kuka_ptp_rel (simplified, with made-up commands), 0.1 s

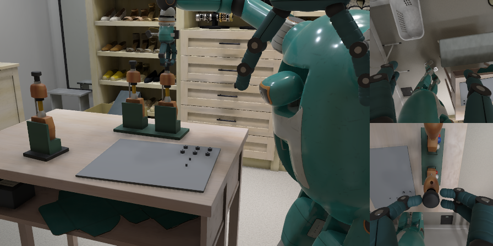R joints 110 100 -94 97 108 -90 129, 416 -463 269, 1 0 -100, -36 -93 0, 31, tips 0 -25 129, 12 23 130, -12 24 131. L joints 107 113 -67 111 -62 111 -7, 301 437 381, -1 0 -100, 82 -58 -1, 126, tips 0 75 145, 12 -74 147, -12 -74 147. Torso joints 474. Base. Camera 485 837 466, -10 -95 -31, -99 10 0

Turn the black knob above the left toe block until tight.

R: PTP_REL {A1 -0.87, A2 0.01, A3 1.07, A4 0.00, A5 -0.01, A6 -0.21, A7 -11.61}
R: GRIP(33.5)
